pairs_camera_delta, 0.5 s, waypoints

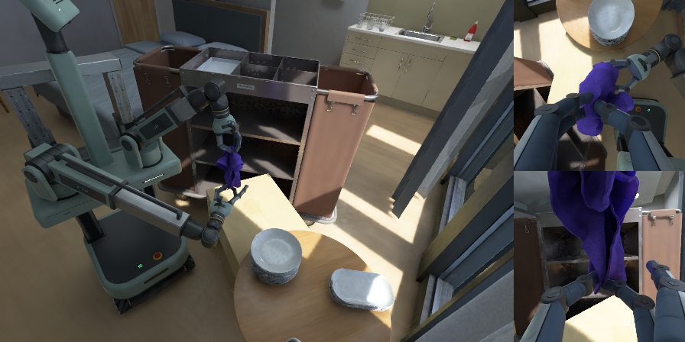R -119 65 1106, 23 -75 62, 97 19 -13, 30, tips 0 -6 143, 12 74 147, -12 8 143. L -104 -81 1015, 14 81 57, -76 46 -46, 0, tips 0 -1 143, 12 -16 146, -12 -21 145. Camera 1594, 6 -76 -64

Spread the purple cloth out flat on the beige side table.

R: position x=-10 y=+2 z=-14 rotation rx=-4.7 ry=+0.8 rz=+2.5 grip=-15 thumb thumb_x=+0 thumb_y=+7 thumb_z=-3 index index_x=+0 index_y=+0 index_z=+0 middle middle_x=+0 middle_y=-11 middle_z=-4 | L: position x=+0 y=+0 z=+0 rotation rx=+0.0 ry=+0.1 rz=+0.1 grip=-1 thumb thumb_x=+0 thumb_y=-25 thumb_z=-18 index index_x=+0 index_y=+21 index_z=-9 middle middle_x=+0 middle_y=+19 middle_z=-6
